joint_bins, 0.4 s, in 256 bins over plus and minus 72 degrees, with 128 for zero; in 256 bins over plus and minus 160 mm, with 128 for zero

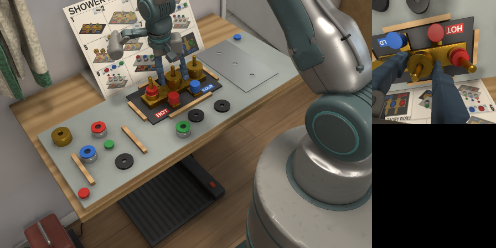R joints -6 42 102 0 36 31, 585 56 79, 1 0 -100, 42 91 0, 55. Torso joints 185. Camera -152 469 773, 57 -38 -73, -58 -81 -4

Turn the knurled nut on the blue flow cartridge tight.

128 124 136 127 124 42 156 128
